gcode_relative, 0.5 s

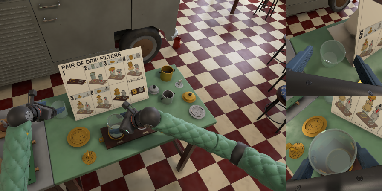R 691 290 98, 38 65 -65, 86 -50 0, 78. L 838 567 116, 66 -38 -65, -50 -86 0, 90. Base. Camera 179 324 945, 60 -19 -78, -23 -97 5

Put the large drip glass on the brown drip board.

T1 G91 G1 X0.2 Y0.2 Z-4.7 A0.4 B0.3 C0.5 S70.0
T2 G91 G1 X3.8 Y-2.0 Z-9.1
